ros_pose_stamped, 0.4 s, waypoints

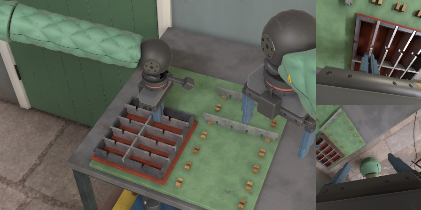R 730 -122 1070, 0 0 -100, 0 -100 0, 110. L 794 263 792, 0 1 -100, -94 -34 0, 5. Camera 212 -398 1708, 47 53 -70, 71 -70 -5
right_pose: {position: {x: 0.7299, y: -0.1219, z: 1.0697}, orientation: {x: 1.000, y: 0.000, z: -0.001, w: 0.001}}
right_gripper: {position: 0.1100}
left_pose: {position: {x: 0.7936, y: 0.2630, z: 0.7920}, orientation: {x: -0.820, y: 0.572, z: 0.002, w: 0.001}}
left_gripper: {position: 0.0046}

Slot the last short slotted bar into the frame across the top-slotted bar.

right_pose: {position: {x: 0.7297, y: -0.1220, z: 1.0697}, orientation: {x: 1.000, y: 0.000, z: 0.000, w: 0.001}}
left_pose: {position: {x: 0.7939, y: 0.2633, z: 0.7837}, orientation: {x: -0.820, y: 0.573, z: 0.003, w: 0.001}}
left_gripper: {position: 0.0000}
